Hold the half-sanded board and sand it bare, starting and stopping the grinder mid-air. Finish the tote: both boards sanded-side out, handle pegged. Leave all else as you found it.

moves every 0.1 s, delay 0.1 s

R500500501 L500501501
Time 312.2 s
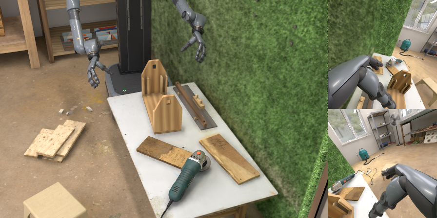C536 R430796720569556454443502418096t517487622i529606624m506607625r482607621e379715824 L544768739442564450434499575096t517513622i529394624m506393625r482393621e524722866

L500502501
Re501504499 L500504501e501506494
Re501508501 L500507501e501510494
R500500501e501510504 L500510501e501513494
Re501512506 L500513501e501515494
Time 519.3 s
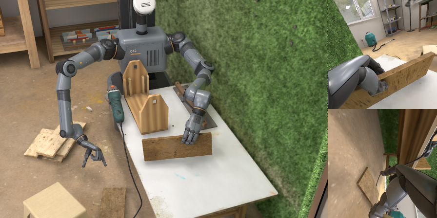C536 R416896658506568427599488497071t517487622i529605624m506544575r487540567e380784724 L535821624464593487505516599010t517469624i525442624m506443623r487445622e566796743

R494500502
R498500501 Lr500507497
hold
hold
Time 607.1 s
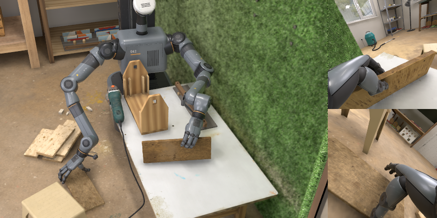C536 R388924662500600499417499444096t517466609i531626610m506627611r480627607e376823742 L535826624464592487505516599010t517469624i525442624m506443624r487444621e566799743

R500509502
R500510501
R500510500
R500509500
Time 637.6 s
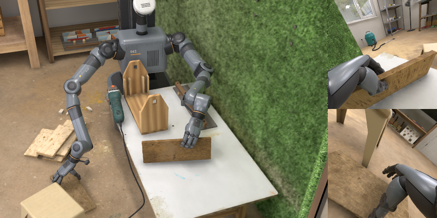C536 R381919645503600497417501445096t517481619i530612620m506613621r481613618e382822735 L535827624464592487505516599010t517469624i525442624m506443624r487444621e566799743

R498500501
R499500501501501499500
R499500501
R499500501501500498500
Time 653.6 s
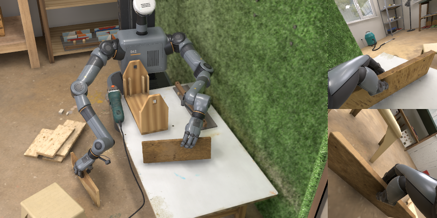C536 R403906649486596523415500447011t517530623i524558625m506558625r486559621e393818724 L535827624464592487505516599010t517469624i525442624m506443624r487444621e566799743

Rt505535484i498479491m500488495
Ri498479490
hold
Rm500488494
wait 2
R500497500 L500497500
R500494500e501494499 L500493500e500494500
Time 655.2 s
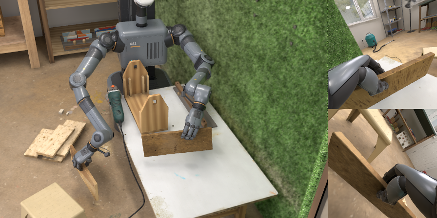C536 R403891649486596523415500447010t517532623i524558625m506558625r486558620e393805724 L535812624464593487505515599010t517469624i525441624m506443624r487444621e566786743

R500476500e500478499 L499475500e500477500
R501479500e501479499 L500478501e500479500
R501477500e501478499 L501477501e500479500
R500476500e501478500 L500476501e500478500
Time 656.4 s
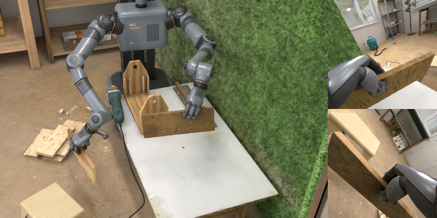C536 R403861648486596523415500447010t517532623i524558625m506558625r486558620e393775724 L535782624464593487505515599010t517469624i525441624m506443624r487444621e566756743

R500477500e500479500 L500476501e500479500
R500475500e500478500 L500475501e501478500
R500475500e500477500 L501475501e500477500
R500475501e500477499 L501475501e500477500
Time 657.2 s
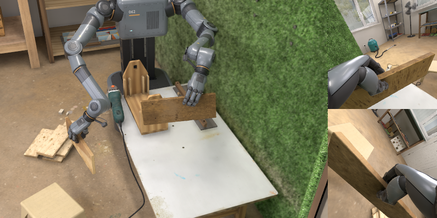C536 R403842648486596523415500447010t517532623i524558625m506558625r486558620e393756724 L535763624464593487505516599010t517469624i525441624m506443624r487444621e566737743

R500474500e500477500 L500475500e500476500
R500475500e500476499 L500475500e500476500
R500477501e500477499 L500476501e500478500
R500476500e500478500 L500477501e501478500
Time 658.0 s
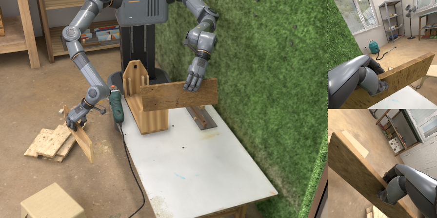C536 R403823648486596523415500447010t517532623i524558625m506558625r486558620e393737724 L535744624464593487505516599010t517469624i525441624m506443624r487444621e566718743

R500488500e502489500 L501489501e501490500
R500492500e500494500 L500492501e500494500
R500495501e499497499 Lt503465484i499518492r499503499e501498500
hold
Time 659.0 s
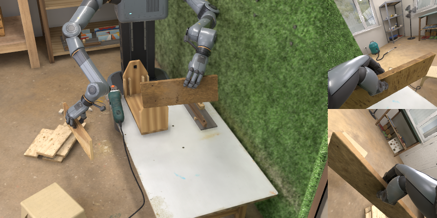C536 R403819649486596523415500447010t517532623i524558625m506558625r486558620e393731724 L535740624464593487505516599010t516469624i525442624m506443624r487444621e566713743

R500488500e501490499 L500488501e500489500
R501485500e501486499 L500484502e501486500
R501482501e500484500 L501482501e501484500
R500478500e500480500 L500478501e500480500
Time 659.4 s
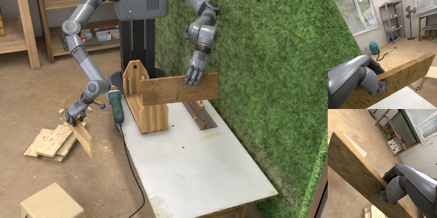C536 R403816648486596523415500447010t517532623i524558625m506558625r486558620e393728724 L535737624464593487505516599010t516469624i525442624m506443624r487444621e566709743

R499475501e500477500 L500475501e500477500
R500472501e499475500 L500472501e500475500
R500469501e497474500 L500469501e500474499
R500471500e498475499 L500471501e501475500
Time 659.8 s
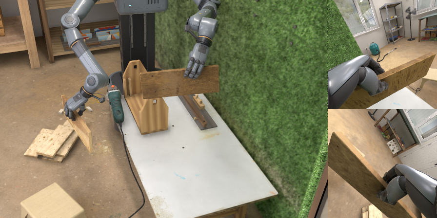C536 R403806649486596523415500447010t517532623i524558625m506558625r486558620e393718724 L535727624464593487505516599010t516469624i525442624m506443624r487444621e566699743

R500476500e500478499 L500475501e501478500
R501478500e501479499 L501478501e500479500
R501477500e501478500 L500477501e500479500
R500474501e500477500 L500475501e500477500
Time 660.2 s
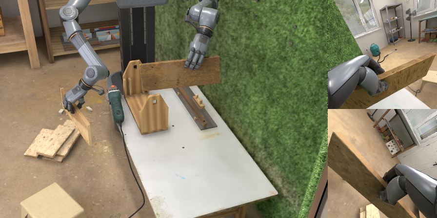C536 R403795648486596523415500447010t517532623i524558625m506558625r486558620e393708724 L535716624464593487505516599010t516469624i525442624m506443624r487444621e566689743

R500474501e499477500 L500474501e500476500
R499476500e500477499 L500476501e500477500
R500477500e501478499 L500477501e500478500
R501476501e500477499 L500476501e500478500
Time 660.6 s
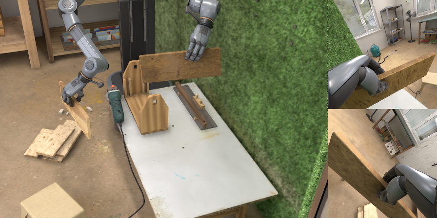C536 R403786648486596523415500447010t517532623i524558625m506558625r486558620e393699724 L535706624464593487505516599010t516469624i525442624m506443624r487444621e566679743

R500476501e500477499 L501476501e500478500
R500476501e500478499 L500476502e501478500
R500477500e501479500 L500476501e501478500
R500476500e500478500 L500476501e500478500
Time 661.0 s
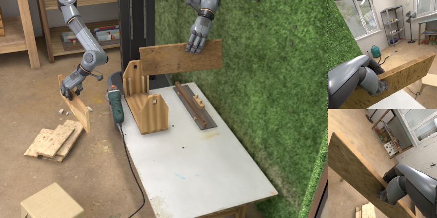C536 R403776649486596523415500447010t517532623i524558625m506558625r486558620e393689724 L535697624464593487505516599010t516469624i525442624m506443624r487444621e566670743

R500475501e500477499 L501475501e500477500
R500474501e500476499 L500475501e500477500
R500475501e500477499 L500474501e500476500
R500476500e500478499 L500475501e501477500
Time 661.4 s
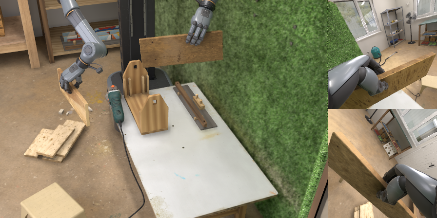C536 R403766648486596523415500447010t517532623i524558625m506558625r486558620e393679724 L535687624464593487505516599010t516469624i525442624m506443624r487444621e566660743

R500478500e501479499 L501477501e501479500
R500478500e501479500 L500479501e500480500
R500475501e500478500 L500476501e500478500
R500474501e500477500 L500474502e501477500
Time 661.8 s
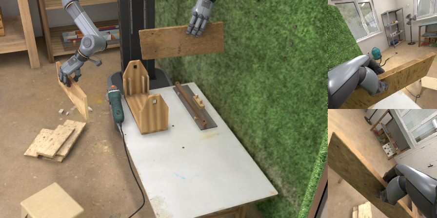C536 R403757648486596523415500447010t517532623i524558625m506558625r486558620e393670724 L535678624464593487505516599010t516469624i525442624m506443624r487444621e566651743

R500475501e500477499 L500475502e501477500
R500477501e501478499 L501477501e500478500
R501476501e500477499 L501475501e500477500
R500475500e500476499 L500474501e501476500
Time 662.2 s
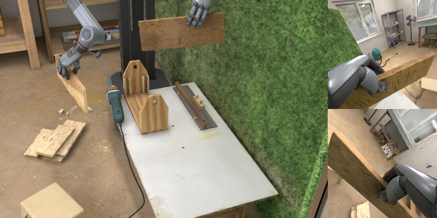C536 R403747648486596523415500447010t517532623i524558625m506558625r486558620e393660724 L535668624464593487505516599010t516469624i525442624m506443624r487444621e566641743

R500475500e500477499 L500476501e500477500
R500477501e501479500 L500478502e500479500
R500480501e502480500 L500481502e500480501
R500484501e503483499 L500484501e500482500
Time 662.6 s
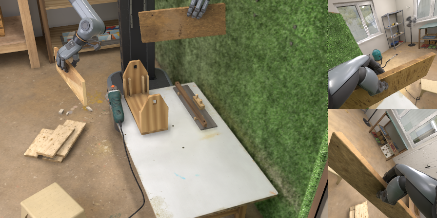C536 R403738648486596523415500447010t517532623i524558625m506558625r486558620e393651724 L535659624464593487505516599010t516469624i525442624m506443624r487444621e566632743

R500488501e502488499 L500488501e500488500
R500492501e501493499 L500491501e501494500
R500495501 Le500497500
Rt506534485i498479490m500487494r500496499
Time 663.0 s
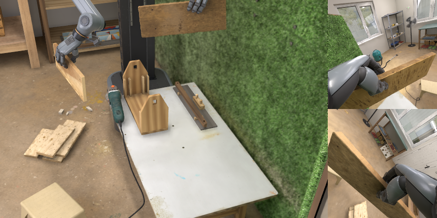C536 R403733648486596523415500447010t517532623i524558625m506558625r486558620e394645724 L535654624464593487505516599010t516469624i525442624m506443624r487444621e566626743

hold
R500497500
hold
L500500502500501501500
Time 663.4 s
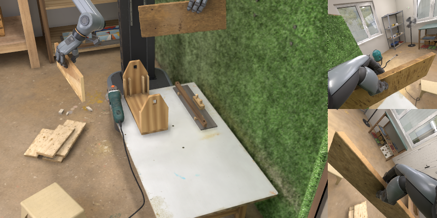C536 R403733648486596523415500447010t518531623i524558625m506557625r487557620e393645724 L535654624464593487505516599010t516469624i525442624m506443624r487444621e566626743

L494516507501506501500
L488535514503512500500
L484546517504515500500
L483546517503516500500
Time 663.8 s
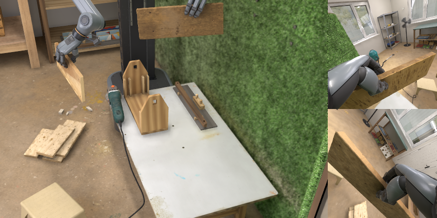C536 R403733648486596523415500447010t518531623i524558625m506557625r487557620e394645724 L532662627464593493514513598010t516469624i525442624m506443624r487444621e565629743

L483547519503516500500
L483546520504516501500t505465484m500515491r499503499
L483546522504516501500
L484544524503516500500
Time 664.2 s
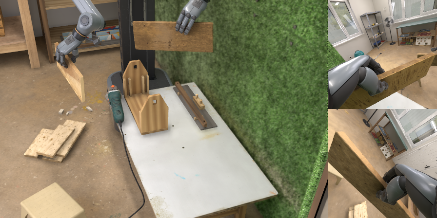C536 R403733648486596523415500447010t518531623i524558625m506557625r487557620e394645724 L525683634463593506537508593010t516469624i525442624m506443624r487444621e559636742

Rt504534485m500488494 L485543527502515500500
L486541530502515501500
L487540533502514501500
L487537534502514501500e499516508
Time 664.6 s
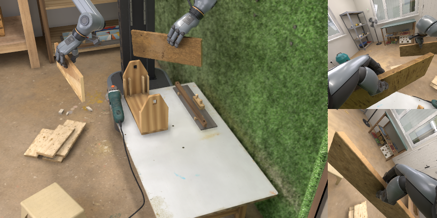C536 R403733648486596523415500447010t518531623i524558625m506557625r487557620e394645724 L518703646466592518557505582010t517469624i525442624m506443623r487444621e553642743

L487537537502514501500e503518510
L488535538501513501500e505520513
L488534540501513501500e505522516
L489533541501513501500e504520515
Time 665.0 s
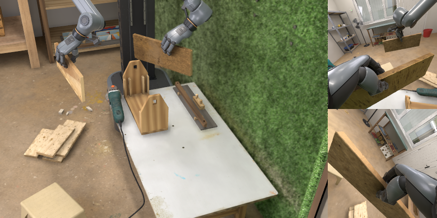C536 R403733648486596523415500447010t518531623i524558625m506557625r487557620e393645724 L512719661469592526572504569010t517469624i525442624m506443623r487444621e553650748

L489534541501512501500
L490532540501512501500
L490532541501512501500
Rt503534485 L490532542501511501500
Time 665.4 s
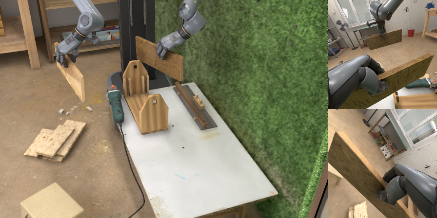C536 R403733648486596523415500447010t518531623i524558625m506557625r487557620e393645724 L508735679474591533584504555010t517469624i525442624m506443623r487444621e555659755

L490532543502511501500
L490531544502511500500
L491529543502510500500
L491530544502510501500e499512514
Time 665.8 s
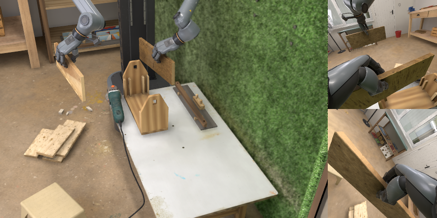C536 R403733648486596523415500447010t517531623i524558625m506557625r487557620e393645724 L504749697480590538592504540010t517469624i525442624m506443623r487444621e554666762

L491529544502510501500m500514493r499503499
L492528542502509500500
L495518528501506500500
L498505510
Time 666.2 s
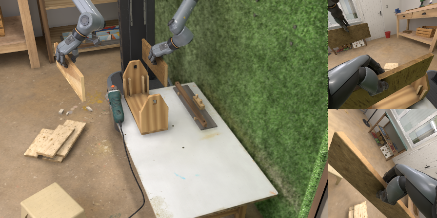C536 R403733648486596523415500447010t517531623i524558625m506557625r487557620e393645724 L500762716485589543596503526010t517469624i525442624m506443623r487444621e553672768

hold
L501499500501500500500
hold
hold
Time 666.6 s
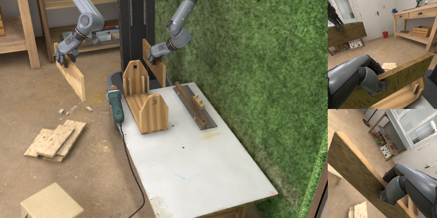C536 R403733648486596523415500447010t517531623i524558625m506557625r487557620e393645724 L499764718486589543597503524010t517469624i525442624m506443624r487444621e553673769

L500498502502501500500
L500499504503502499500
L499499504
hold
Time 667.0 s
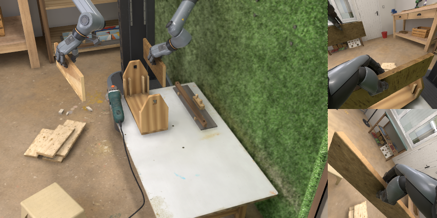C536 R403733648486596523415500447010t517531623i524558625m506557625r487557620e393645724 L499764719487588546597502523010t517469624i525442624m506443624r487444621e552672768

hold
hold
R500500501 L501501500
R500505501e500506499 L500506500e502506499
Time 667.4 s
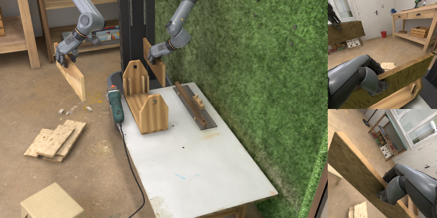C536 R403733648486596523415500447010t517531623i524558625m506557625r487557620e393645724 L499764720488588546597502523010t517469624i525442624m506443624r487444621e552672769

R500513501e500515499 L500513500e503515500
R501520500e501521500 L500520500e501521500
R501524500e503524499 L500525500e496522498
R500525500e503525500 L500526500e495522498
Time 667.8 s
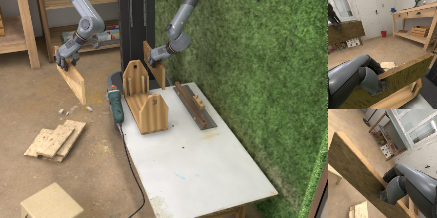C536 R403739649486596523415500447010t517531623i524558625m506557625r487557620e394651724 L499770720488588546597502523010t517469624i525442624m506443624r487444621e552678768

R500523500e502523500 L500523500e497522499
R500519500e500521500 L501520500e501521500
R501518501e500520500 L500519501e502521501
R500519501e500520500 L500520500e501521500
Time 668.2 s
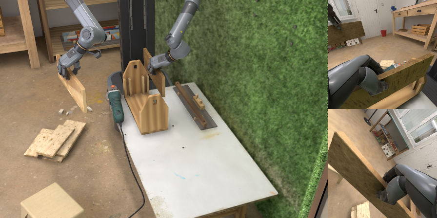C536 R403750648486596523415500447010t517531623i524558625m506557625r487557621e394661724 L499781720488588546597502523010t517469624i525442624m506443624r487444621e550687768

R500521501e501522500 L500521500e500522500
R500518500e499521500 L500518500e504522501
R500511500e497516500 L500512500e508520504
R500503500
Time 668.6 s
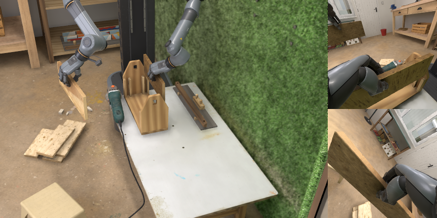C536 R403759649486596523415500447010t517531623i524558625m506557625r487557621e394670724 L499790719488588546597502523010t517469624i525442624m506443624r487444621e551697768

hold
hold
Lt503465485r499503499
hold
